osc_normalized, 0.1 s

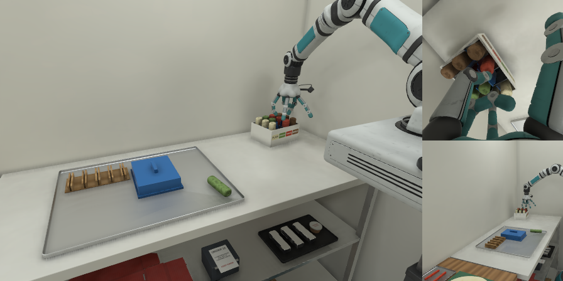R 718 -143 1014, 6 -2 -100, -14 99 -3, 105, tips 0 -16 146, 111 -36 130, 69 95 129, -29 39 147, 20 6 93. Base. Camera -224 679 1375, 84 -38 -39, -41 -91 0

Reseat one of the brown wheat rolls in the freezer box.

[0.008, -0.075, 0.004, 0.009, 0.017, -0.165, -0.33, 0.000, 0.000, 0.000, 0.000, 0.000, 0.000, 0.000, 0.000, 0.000, 0.000, 0.000, 0.000, 0.000, 0.000, 0.000, 0.000, 0.000, 0.000]
